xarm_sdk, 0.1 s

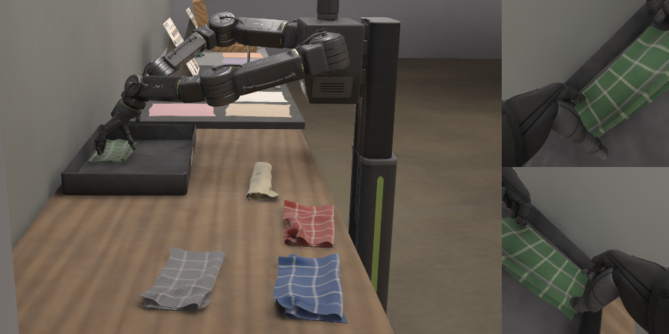R 675 -115 77, 9 0 -100, 100 2 9, 44, tips 13 11 105, 18 68 105, 3 68 105, -11 67 103, -23 70 92. L 680 60 40, -12 0 -99, -99 2 12, 81, tips 12 11 103, 18 -87 105, 4 -91 106, -11 -90 102, -23 -86 87. Base. Camera 346 2123 570, -3 -96 -27, -100 3 1
right.set_servo_cartesian([675.1, -115.0, 77.5, 175.1, 0.0, 91.4])
right.set_gripper_position(467)
right.move_thumb(12.8, 10.6, 104.6)
right.move_index(17.8, 67.5, 105.2)
right.move_middle(3.3, 67.6, 105.0)
right.move_ring(-10.6, 67.3, 102.6)
right.move_little(-22.9, 69.7, 91.8)
left.set_servo_cartesian([680.4, 59.6, 39.8, 173.2, -0.1, -90.9])
left.set_gripper_position(850)
left.move_thumb(12.4, 10.6, 103.2)
left.move_index(17.8, -87.1, 104.9)
left.move_middle(3.9, -90.7, 105.5)
left.move_ring(-10.8, -89.6, 102.0)
left.move_little(-23.1, -86.0, 86.8)
base.move(0.0, 0.0, 0.0)

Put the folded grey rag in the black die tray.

right.set_servo_cartesian([674.6, -115.0, 77.9, 175.0, 0.0, 91.4])
right.set_gripper_position(472)
right.move_thumb(13.0, 10.5, 104.6)
right.move_index(17.7, 67.3, 105.3)
right.move_middle(3.0, 67.3, 105.1)
right.move_ring(-10.5, 66.8, 102.6)
right.move_little(-22.9, 69.0, 91.8)
left.set_servo_cartesian([672.9, 59.4, 64.9, 177.7, -0.2, -90.4])
left.move_thumb(12.4, 7.6, 104.2)
left.move_index(17.8, -86.1, 104.9)
left.move_middle(3.0, -86.7, 105.5)
left.move_ring(-10.8, -86.6, 102.0)
left.move_little(-24.1, -86.0, 86.8)
base.move(0.0, 0.1, 0.0)
